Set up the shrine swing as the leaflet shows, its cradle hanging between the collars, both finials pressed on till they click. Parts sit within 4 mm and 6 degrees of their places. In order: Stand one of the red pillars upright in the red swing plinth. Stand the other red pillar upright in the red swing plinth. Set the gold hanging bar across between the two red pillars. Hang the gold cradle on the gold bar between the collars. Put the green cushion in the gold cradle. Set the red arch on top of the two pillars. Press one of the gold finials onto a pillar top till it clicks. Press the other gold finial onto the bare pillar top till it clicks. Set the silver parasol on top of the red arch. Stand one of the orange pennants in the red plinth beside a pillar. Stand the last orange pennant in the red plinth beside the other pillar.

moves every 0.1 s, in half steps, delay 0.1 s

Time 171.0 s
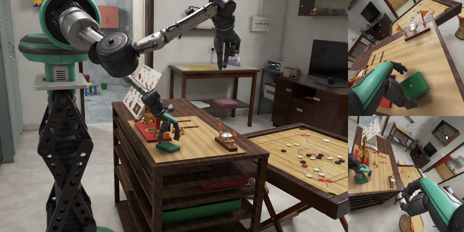C517 R541536520503600507533493594014t514532624i524561626m506561625r490540566l478539559e463525470 L498627584497600495430494429085t515503624i524404626m506403625r490460566l479461559e430554632

L500488500
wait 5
Rt500499500i500503500
Rt500490502i499513503m500493494
Rt500474502i497529502m499482476 L498498500
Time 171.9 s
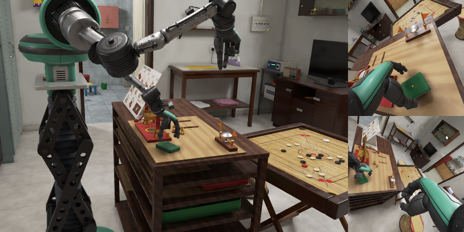C517 R541536520503600507533493594015t514532624i524563626m506561625r490540566l478539559e463525470 L498625584497600495430494429085t515503624i524404626m506403625r490460566l479461559e430553632

Rt500463500i493537499m500482460
Rt501466497i494531496m500490462
Ri495517495m501500474 L500500500
Ri497506498m501501488
